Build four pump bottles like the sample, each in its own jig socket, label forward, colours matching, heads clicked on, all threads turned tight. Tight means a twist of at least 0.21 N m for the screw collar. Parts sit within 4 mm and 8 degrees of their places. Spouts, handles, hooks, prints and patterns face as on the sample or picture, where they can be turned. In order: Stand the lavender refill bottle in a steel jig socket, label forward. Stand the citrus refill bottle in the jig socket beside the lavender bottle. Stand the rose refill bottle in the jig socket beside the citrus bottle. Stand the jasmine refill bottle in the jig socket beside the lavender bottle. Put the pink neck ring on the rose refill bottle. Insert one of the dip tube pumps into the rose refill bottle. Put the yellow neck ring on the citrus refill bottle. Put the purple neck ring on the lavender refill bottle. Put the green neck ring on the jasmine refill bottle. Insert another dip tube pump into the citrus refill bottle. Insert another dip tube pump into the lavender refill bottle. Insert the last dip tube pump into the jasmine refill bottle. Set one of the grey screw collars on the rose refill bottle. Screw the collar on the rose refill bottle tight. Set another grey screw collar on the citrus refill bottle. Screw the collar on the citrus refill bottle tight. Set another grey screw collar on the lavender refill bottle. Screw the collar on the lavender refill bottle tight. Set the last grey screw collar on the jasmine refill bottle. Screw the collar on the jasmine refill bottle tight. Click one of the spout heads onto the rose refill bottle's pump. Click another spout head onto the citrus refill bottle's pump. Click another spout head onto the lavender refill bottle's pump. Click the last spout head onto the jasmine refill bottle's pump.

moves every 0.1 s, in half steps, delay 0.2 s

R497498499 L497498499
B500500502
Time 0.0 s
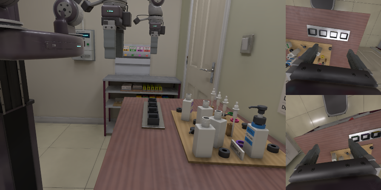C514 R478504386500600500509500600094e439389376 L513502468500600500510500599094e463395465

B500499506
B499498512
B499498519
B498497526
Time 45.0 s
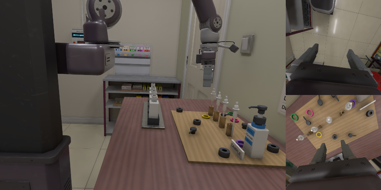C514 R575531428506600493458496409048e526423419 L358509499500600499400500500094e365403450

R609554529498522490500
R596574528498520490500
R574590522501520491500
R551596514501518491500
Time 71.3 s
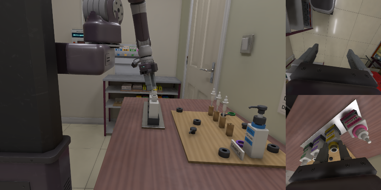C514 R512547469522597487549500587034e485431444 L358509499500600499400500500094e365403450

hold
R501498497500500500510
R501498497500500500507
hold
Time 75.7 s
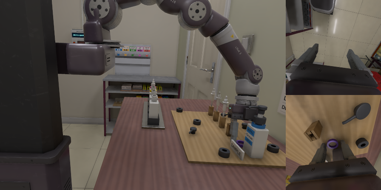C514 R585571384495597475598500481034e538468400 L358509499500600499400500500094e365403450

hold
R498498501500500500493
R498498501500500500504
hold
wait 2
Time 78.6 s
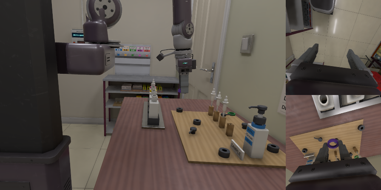C514 R533535431514599507484495599034e515410421 L358509499500600499400500500094e365403450

R407502580502422484500
R430506563501438487500e456510552 Le500498500
R452508541501458493500e471512535
R476506520503478497500e488508518
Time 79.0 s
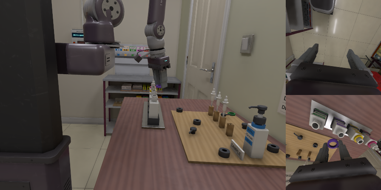C514 R516536447519597515437500578034e504410434 L358509499500600499400500500094e365403449

R491502506e498504505
R500500500500498500500e500500500
Re500500500
hold
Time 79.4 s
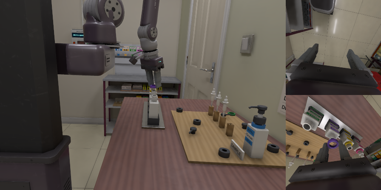C514 R514537448519597518432500574034e503411437 L358509499500600499400500500094e365403449

hold
R499502498
R499508496
R499510496
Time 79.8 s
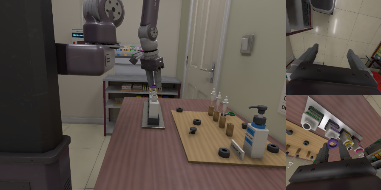C514 R514537448519597517432500574034e503412437 L358509499500600499400500500094e365403449

R499510496
R499510498
R499510498
R499510498
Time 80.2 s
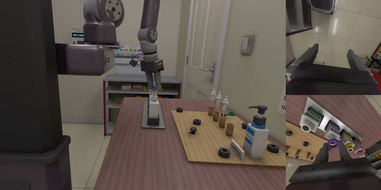C514 R514540448519597517432500574034e504414439 L358509499500600499400500500094e365403449

R499510498
R499510498
R499510498
R499508498
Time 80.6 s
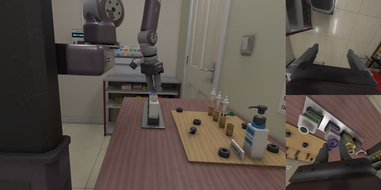C514 R514542448519597517432500574034e506417440 L358509499500600499400500500094e365403449

R499508496
R499510496
R499510498
R499510498
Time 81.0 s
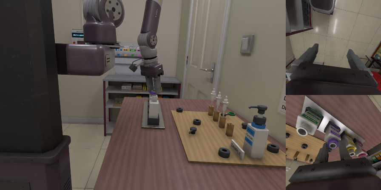C514 R514545448519597517432500574034e507420441 L358509499500600499400500500094e365403449

R499510498
R499506498
R499502498
hold
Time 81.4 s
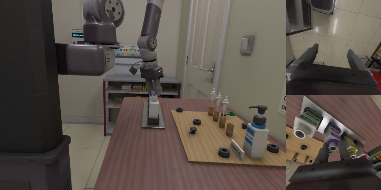C514 R514547448519597517432500574034e508422442 L358509499500600499400500500094e365403449

hold
R499498498500500500514
hold
hold
hold
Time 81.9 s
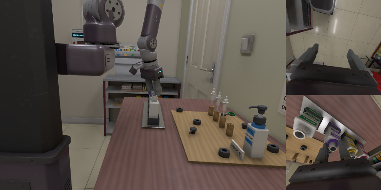C514 R514547448519597517432500574048e509422442 L358509499500600499400500500094e365403449

R499496498
R504480499495494504500
R509464501489488509500
R513466506487486512500
R518478508489486511500
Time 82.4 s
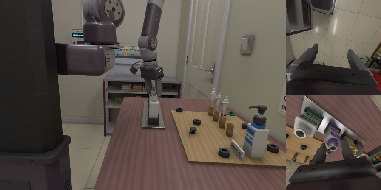C514 R515543449515598514429501571048e507417440 L358509499500600499400500500094e365403449

R521484509490486508500
R523484510490486508500e513488506 Le498500501
R525482509490486506500e523486514 Le500502500
R525484507490486506500
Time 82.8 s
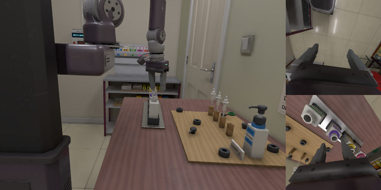C514 R519540451508599508423501564048e508413439 L358509499500600499400500500094e365403449

R519488510491486510500
R529484514493482509500
R566474530495464504500
R601468541497446499500
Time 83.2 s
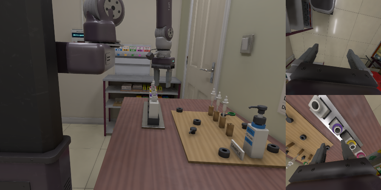C514 R524537453501600501416500555048e510412440 L358509499500600499400500500094e365404449

R621470544498440494500
R630478538494440490500
R636484527490438487500
R636490516489438483500
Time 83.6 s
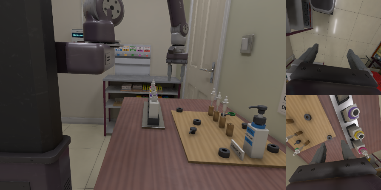C514 R546531462502600499402502519048e516416440 L358509499500600499400500500094e365404449

R637500503486438482500
R638510494484438483500
R636522484481438484500
R631536477479440485500
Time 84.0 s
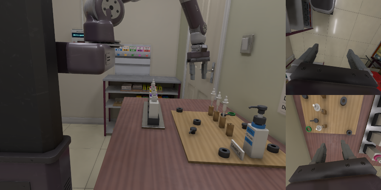C514 R576531466513599493405511472048e527429441 L358509499500600499400500500094e365403449

R621556473479440485500
R607574472477442486500
R581588476476444488500
R555594482477450490500
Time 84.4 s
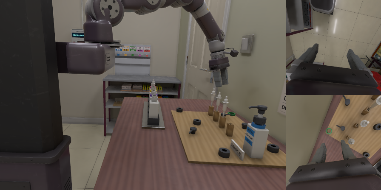C514 R606543461528595486432509427048e537452441 L358509499500600499400500500094e365404449

R530580490481462490500
R512556497488474492500
R503526501
R500508500499496496500
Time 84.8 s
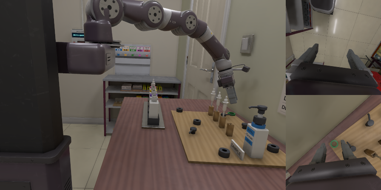C514 R614560458537591482456500410048e538474440 L358509499500600499400500500094e365404449

hold
hold
R497510499
R497522499
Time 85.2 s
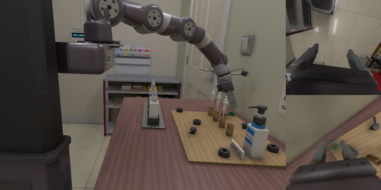C514 R614561459538591482458500409048e538475440 L358509499500600499400500500094e365404449

R497530499
R499532498
R499528496e483578490
R494518496e481576490
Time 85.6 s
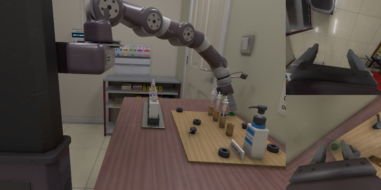C514 R614566459538591482458500409048e536486440 L358509499500600499400500500094e365404449

R492510497e488544496
R495506498e497506499
hold
hold
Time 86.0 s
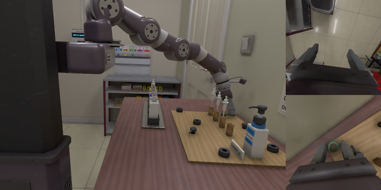C514 R614571458538591482458500409048e534495438 L358509499500600499400500500094e365403449

hold
R497496499500500500480
hold
hold
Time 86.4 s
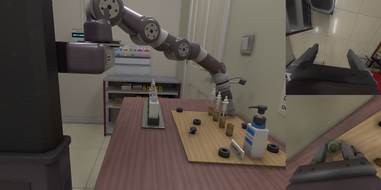C514 R614571459538591482458500409034e534494439 L358509499500600499400500500094e365403449

hold
R497498497500500500494
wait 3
R501474497505508502500e512462504
R497446497508520503500
R481414490513536506500
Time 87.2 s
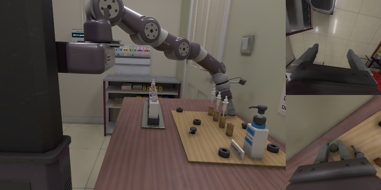C514 R613571459538591482457500410034e535491439 L358509499500600499400500500094e365403449

R462394481519552510500
R440390468520562511500
R423398460516564513500
R410412454514564514500
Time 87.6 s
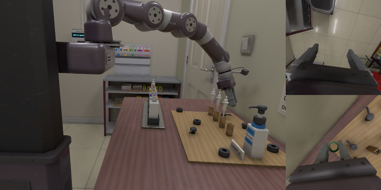C514 R609552456529594483432508427034e539458439 L358509499500600499400500500094e365403449

R401426452512566514500
R393438448508568514500
R387446449506568515500
R381456451503566514500
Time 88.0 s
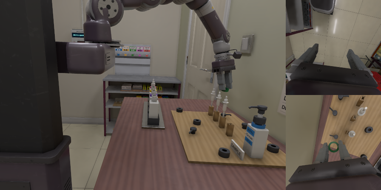C514 R590535447513598483406507468034e533432433 L358509499500600499400500500094e365404449

R378464454500566515500
R376474459497566514500
R375480462494566513500
R370488466493566514500
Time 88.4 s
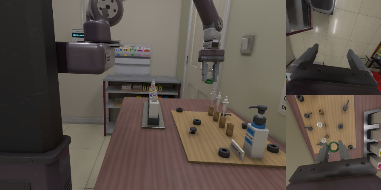C514 R562526436494598483403498522034e524417428 L358509499500600499400500500094e365404449

R368496471491568515500
R369506475486566514500
R373518478484564515500
R386532484484560513500
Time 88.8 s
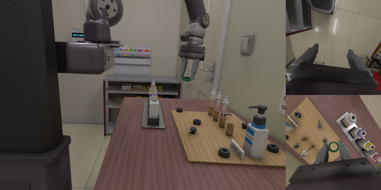C514 R534525429477596483425494566034e516409425 L358509499500600499400500500094e365404449

R407542488485552510500
R438546491487540510500
R467540494491528506500
R488522496494514502500
